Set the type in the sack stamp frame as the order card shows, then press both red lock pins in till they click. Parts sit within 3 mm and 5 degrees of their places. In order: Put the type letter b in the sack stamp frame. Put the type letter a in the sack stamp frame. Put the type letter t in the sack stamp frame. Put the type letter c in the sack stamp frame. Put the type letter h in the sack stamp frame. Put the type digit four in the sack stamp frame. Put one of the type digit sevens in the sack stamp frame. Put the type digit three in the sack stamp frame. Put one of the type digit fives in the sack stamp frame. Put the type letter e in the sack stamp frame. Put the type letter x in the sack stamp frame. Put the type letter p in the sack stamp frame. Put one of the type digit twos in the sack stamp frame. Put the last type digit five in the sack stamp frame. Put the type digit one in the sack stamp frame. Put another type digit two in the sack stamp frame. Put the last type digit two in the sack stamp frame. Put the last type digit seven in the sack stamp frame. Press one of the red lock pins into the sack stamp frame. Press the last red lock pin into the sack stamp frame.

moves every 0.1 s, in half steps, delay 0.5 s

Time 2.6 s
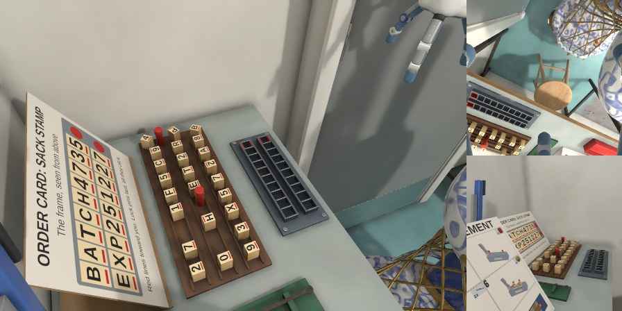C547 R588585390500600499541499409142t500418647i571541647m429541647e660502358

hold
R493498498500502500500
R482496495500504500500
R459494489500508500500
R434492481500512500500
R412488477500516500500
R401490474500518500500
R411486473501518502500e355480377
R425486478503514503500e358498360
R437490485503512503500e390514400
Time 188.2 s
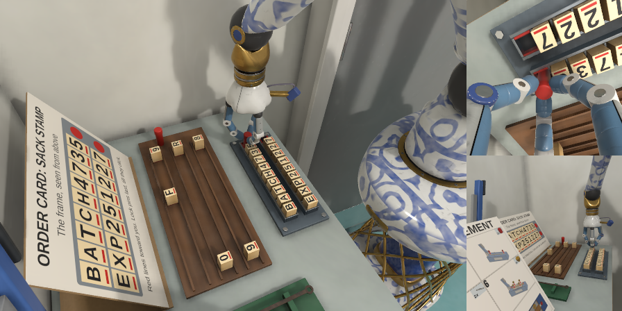C547 R507632383502600500446501416013t500485646i512507646m488506646e551512347

Rt500501500i499500500m501500500
Rt500499500i501500500m499500500
Rt500499500i501501500m499501500
Rt500498499i501501499m499501499
Rt500498499i502501499m498501499
Rt500493499i506503499m493504499
Rt500495500i505503500m494504500
hold
Rt500499501
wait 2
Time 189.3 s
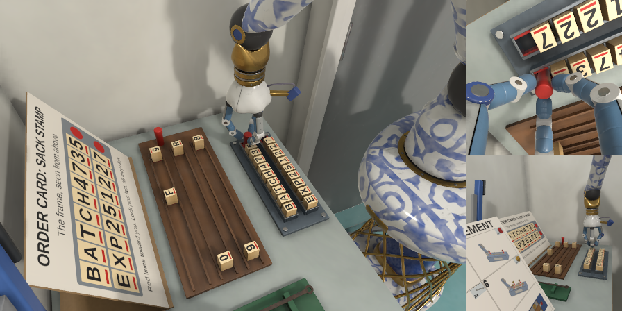C547 R507631383502600500446501416019t500481646i515509646m485508646e552512347

R500488500
R498474501
R482456501e512494490
R459450501
R427460506
R405478508501500502500
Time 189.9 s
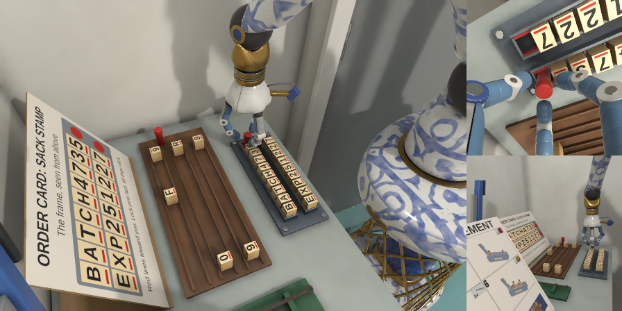C547 R507631383502600500446501416030t500476647i520512646m480512646e551512347

R393492510
R390498508
R390502508
R392504508499500504500e437568518
R400510508
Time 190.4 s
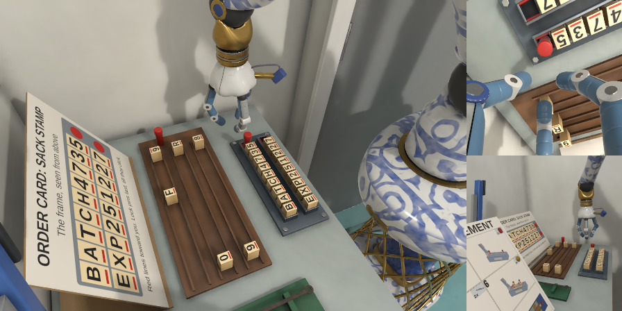C547 R496621384502600500446501416030t500476647i520512646m480512646e552512345

R412516506
R439520505
R468520503
R488512501
hold
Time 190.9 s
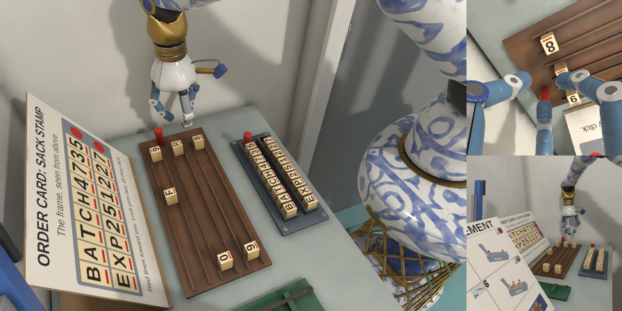C547 R467621385502600500446501416030t500476647i520512646m480512646e535528349

R500500500
hold
R500502500
R498510501
R498520499
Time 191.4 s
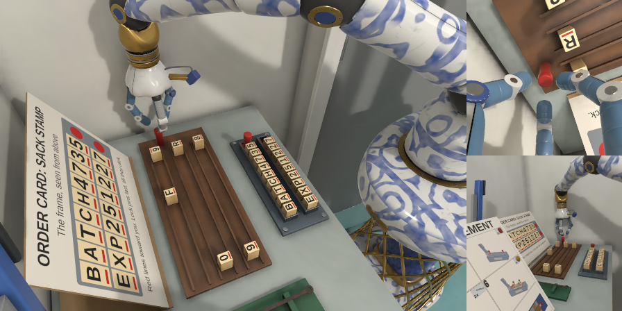C547 R456625386501600500446500416030t500476647i520512646m480512646e527540353

R499524498
R500524500
R500518500
R500514500
hold
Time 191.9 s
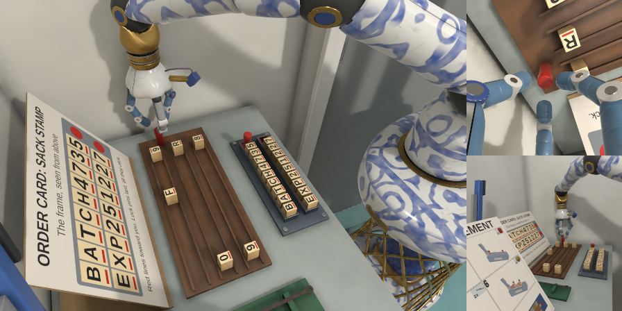C547 R456626386500600500446500416030t500476647i520512646m480512646e526540353

hold
hold
Rt500505500i497498500m504498500
hold
Rt500506500i496498500m504498500
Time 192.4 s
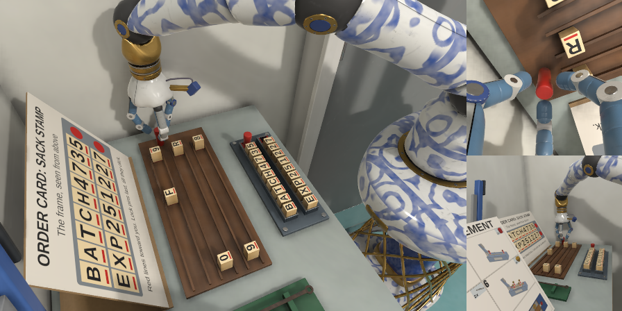C547 R456631386500600500445500416030t500476647i520512646m480512646e525542353

Rt500505500i496498500m504497500
Rt500505500i496498500m504497500
Rt500505500i496498500m504497500
Ri496497500m502499500
Rt500504498i496497498m505497498
Rt500509495i489493493m512493493
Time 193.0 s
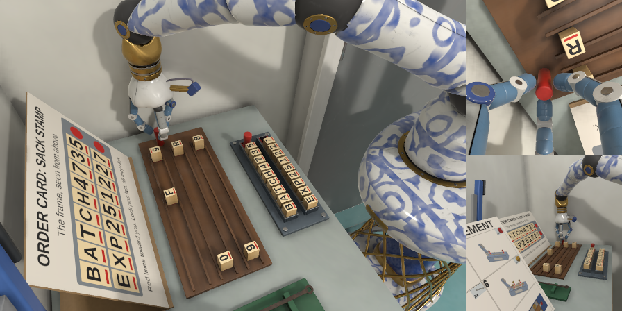C547 R456631386500600500445500416021t500482647i517510646m484510646e525542353

Rt500513492i484491489m517490489
R500494500t500510495i488493493m514492492
R500484500
R500464500m513493493
R502440499
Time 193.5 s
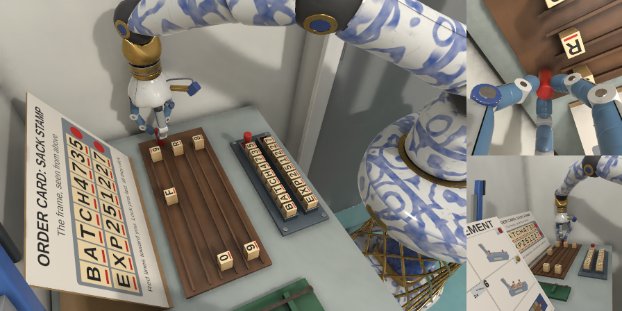C547 R456631386500600500445500416015t500486647i514508647m486508647e525542353

R523430500e528456488
R556440501e543436475
R584456501t500511494i486492492m515492491e556424472
R598476501t500513493i484491491m517491490
R604490502t500514493i483491490m518490489
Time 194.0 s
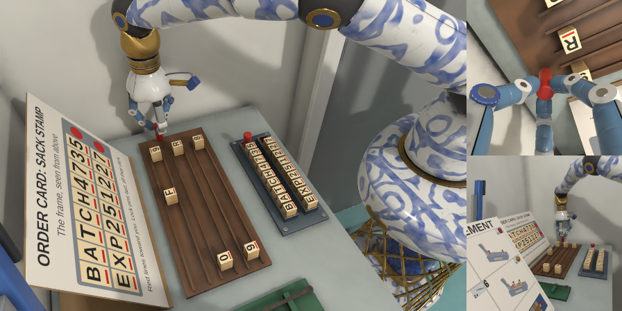C547 R456626386500600500445500416013t500486646i513508646m487507646e526541353

R606496501
R608500500
R606502501
R606504501499502498500e568454497
R604506502
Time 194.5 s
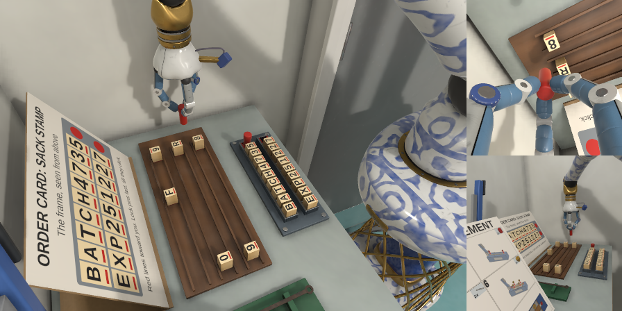C547 R474615386499600500446499416013t500487646i513508646m487508646e538524349

R598516499
R585526501
R560530500
R533528499
R513520501
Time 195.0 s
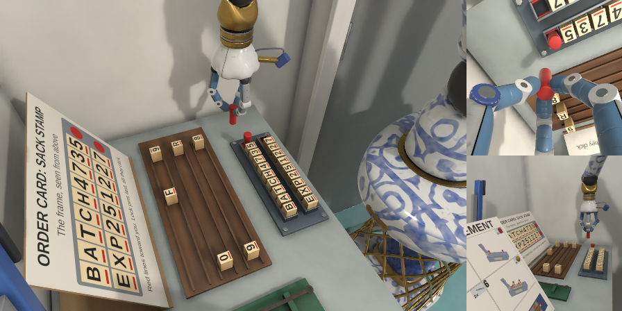C547 R501615387499600500445499416013t500487646i513508646m487508646e556509348

R504510501
hold
R500500500
hold
hold
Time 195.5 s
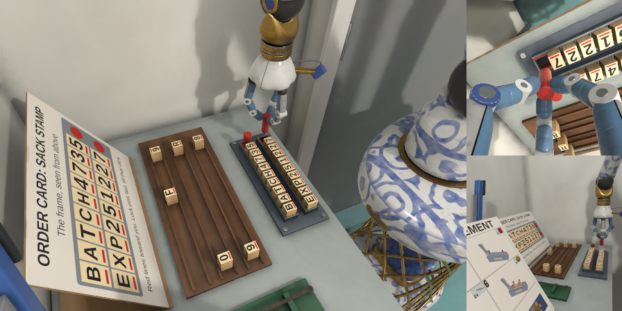C547 R517621387500600500445500416013t500487646i513508646m487508646e566503350

R501508502501500502500
R501516504
R501520504501500502500
R499520502
R500518500
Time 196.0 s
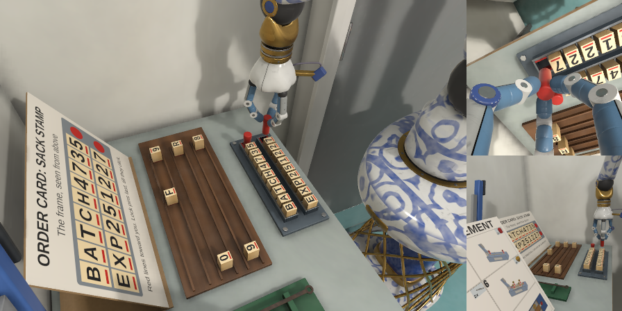C547 R518622387500600500445500416013t500487646i513508646m487508646e565504350

R500514500
R500510500
R500510500
hold
hold
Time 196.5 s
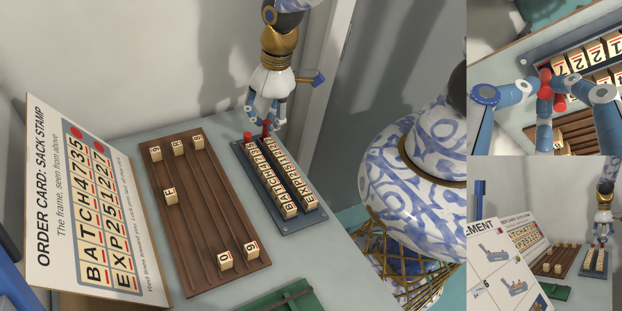C547 R518626388499600500445499417013t500487646i513508646m487508646e562505351

hold
R500506500
R500512500
R500514500
R500514500
R500514500
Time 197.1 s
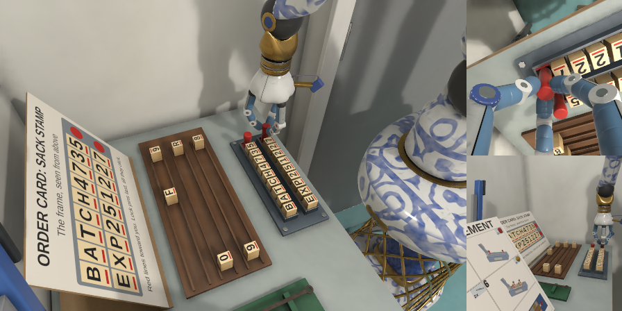C547 R518629388499600500445499417013t500487646i513508646m487508646e560506351

R500516500
hold
R500512500
hold
hold
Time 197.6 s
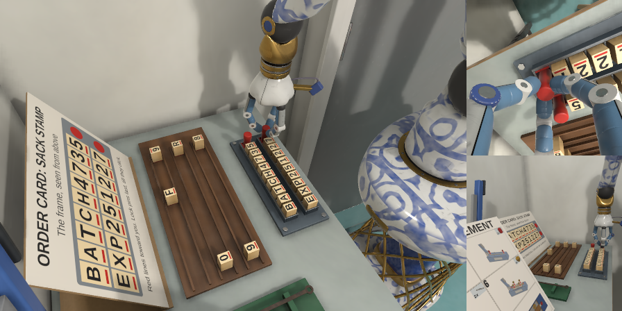C547 R518630388498600500445499417012t500487646i513508645m487507646e559507351

R499502498e496502493
R500498500e500500494
R500498500t500513493i483492490m519491488e501500498
Re502500499
hold
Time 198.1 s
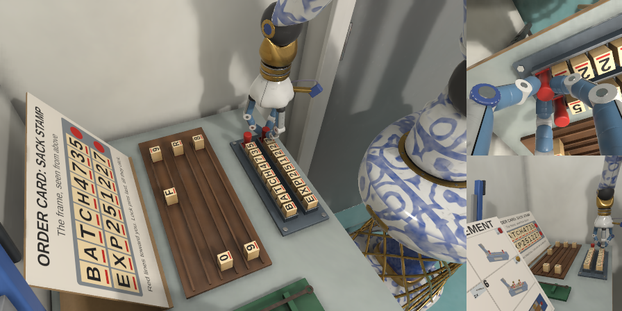C547 R518632388498600500445499417012t500487646i513508645m487507646e558507352

hold
Rt500507497i491495496m510495495
Rt500500501i499500500m501500500
Rt500499500i501500500m499500500
Rt500499500i501501500m499501500
Rt500498499i501501499m499501499
Rt500497499i502501499m498501499
Rt500492500i506503500m495503500
hold
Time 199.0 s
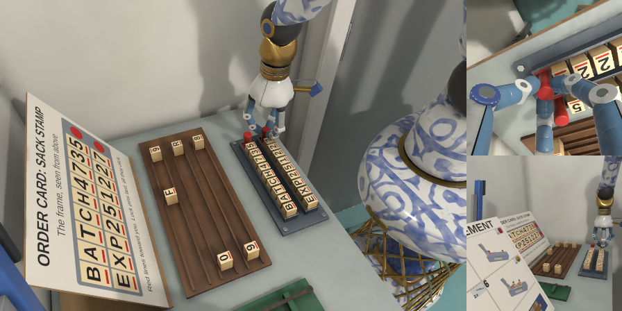C547 R518631388499600500445499417015t500486647i514509646m486508647e558507351

Ri504502501
hold
hold
hold
R500488500t500494500i505503500m495503500
R500474500t500493500i506503500m494503500
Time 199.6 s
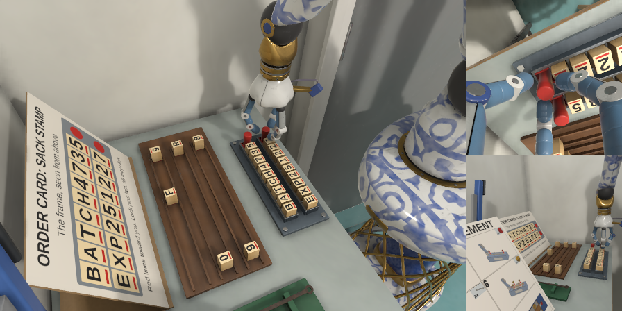C547 R518631388499600500445499417029t500478646i520512646m481511646e558507351

R501452496500498500500m495503500
R503432489500494500500
R508418477500488500500
R511410466499482498500
R513408457499478498500
R515408452499476498500
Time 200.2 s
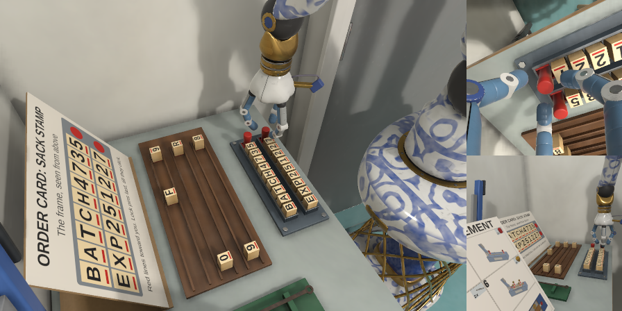C547 R518628387499600500445499416041t500471647i525514646m476514646e560506351

R518416447499472498500
R519426443501470496500
R517444443501470496500
R514464448499472498500
R512482461499480498500
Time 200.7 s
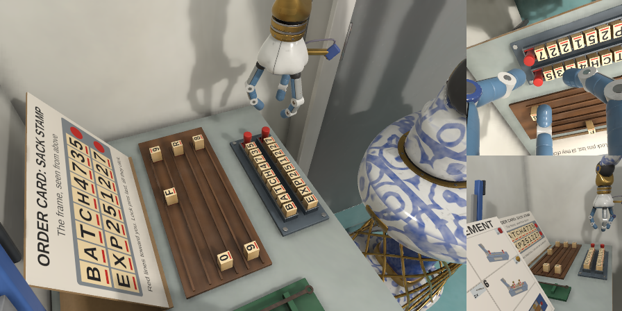C547 R520605379498600500458499409044t500470647i526515646m474515647e582497355

R507492475499488498500
R502498487499494498500
hold
hold
hold
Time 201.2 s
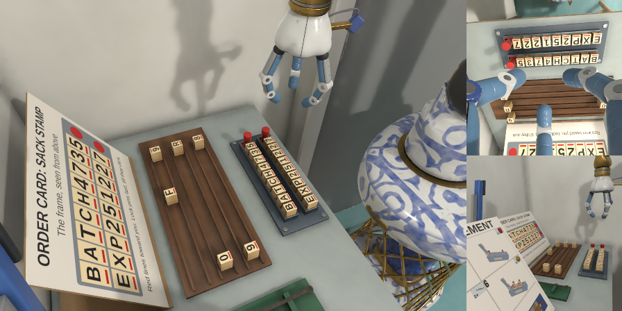C547 R525590366499600500482500402044t500470647i526515646m474515647e600496369

hold
hold
hold
hold
hold
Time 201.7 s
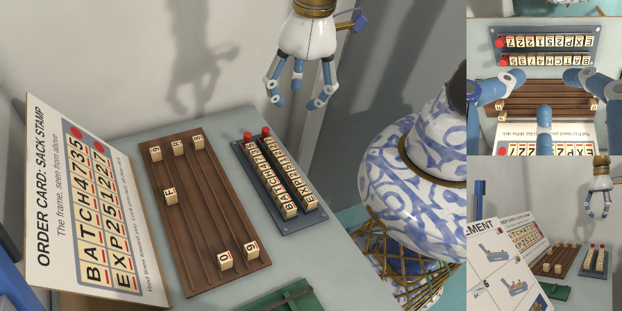C547 R525590364500600500486500401044t500470647i526515646m474515647e600496369

hold
hold
hold
hold
hold
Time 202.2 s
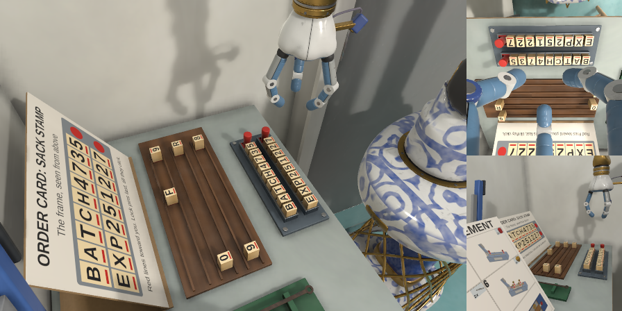C547 R525590364500600500486500401044t500470647i526515646m474515647e600496369

done
